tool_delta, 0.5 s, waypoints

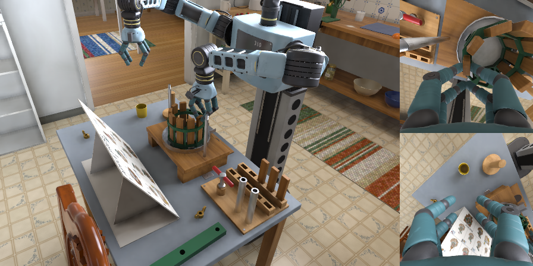R -239 442 1084, 0 100 0, 100 0 -4, 36, tips 19 -26 131, 19 26 131, -19 26 131, -19 -26 131. L 32 547 860, 1 100 -1, -79 2 61, 5, tips 19 11 130, 19 -11 130, -19 -5 128, -19 5 128. Base. Camera 734, 2 59 81, 100 -4 0

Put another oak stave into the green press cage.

R500500500500500500501i500501500m500500500r500500500 L500500500500500500511t500505500i500495501m500495501r500505501 B500500500
